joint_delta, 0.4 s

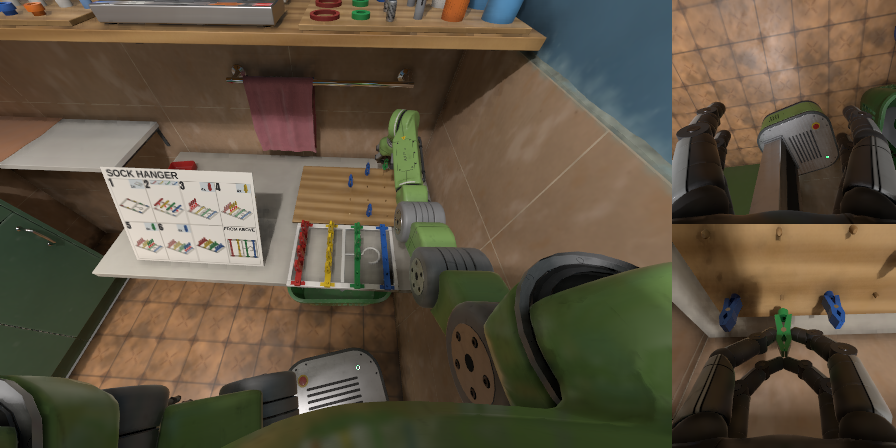R joints 13 51 5 52 152 91 65, 787 -361 897, 51 -13 -85, 25 97 0, 11, tips 19 -13 146, 18 14 146, -18 4 142, -18 -6 143. L joints 90 -41 43 96 42 -122 107, 84 439 684, 0 0 -100, 91 -42 0, 126, tips 18 74 147, 18 -74 147, -18 -74 147, -18 74 147. Torso joints 635. Base. Head -12 54. Camera 105 -15 1471, 57 -12 -81, -20 -98 0

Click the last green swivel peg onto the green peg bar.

R480347634685384728409489t500521490i500469483m500480489r500521488
